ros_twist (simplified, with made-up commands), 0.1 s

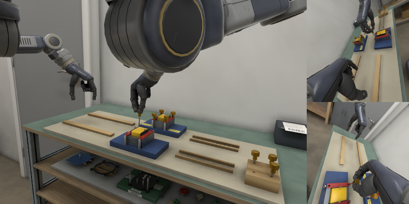R 435 29 137, -2 0 -100, 49 87 -1, 10, tips 15 32 124, 23 54 125, 7 60 126, -10 43 56, -22 42 51. L 435 299 144, 0 -1 -100, -64 77 0, 46, tips 15 -5 125, 15 -88 126, 7 -43 74, -10 -40 66, -22 -39 60. Base. Camera -157 -336 329, 86 45 -23, 47 -88 4

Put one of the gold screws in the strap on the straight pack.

right_twist: {linear: {x: 0.001, y: 0.003, z: -0.028}, angular: {x: 0.00, y: 0.00, z: 0.00}}
right_gripper: {position: 0.000}
right_thumb: {thumb_x: 0.000, thumb_y: 0.000, thumb_z: 0.000}
right_index: {index_x: 0.000, index_y: 0.000, index_z: 0.000}
right_middle: {middle_x: 0.000, middle_y: 0.000, middle_z: 0.000}
right_ring: {ring_x: 0.000, ring_y: 0.000, ring_z: 0.000}
right_little: {little_x: 0.000, little_y: 0.000, little_z: 0.000}
left_twist: {linear: {x: 0.000, y: 0.000, z: 0.000}, angular: {x: 0.00, y: 0.00, z: 0.00}}
left_gripper: {position: 0.045}
left_thumb: {thumb_x: 0.000, thumb_y: 0.000, thumb_z: 0.000}
left_index: {index_x: 0.000, index_y: 0.000, index_z: 0.000}
left_middle: {middle_x: 0.000, middle_y: 0.000, middle_z: 0.000}
left_ring: {ring_x: 0.000, ring_y: 0.000, ring_z: 0.000}
left_little: {little_x: 0.000, little_y: 0.000, little_z: 0.000}
cmd_vel: {linear: {x: 0.000, y: 0.000}, angular: {z: 0.00}}
